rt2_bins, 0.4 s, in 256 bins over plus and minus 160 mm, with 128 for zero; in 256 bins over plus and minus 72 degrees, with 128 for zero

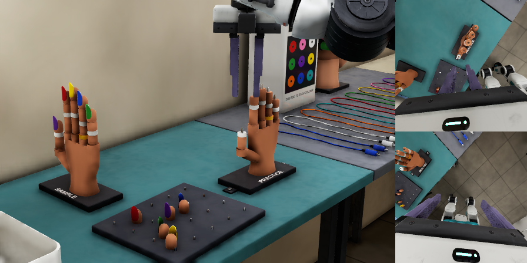R 370 45 348, 0 0 -100, -1 -100 0, 128. L 407 394 221, 1 0 -100, -2 -100 0, 30. Camera -824 390 553, 94 8 -32, 8 -100 0

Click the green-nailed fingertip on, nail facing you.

0 128 128 128 128 128 128 0 91 149 110 128 128 182 195
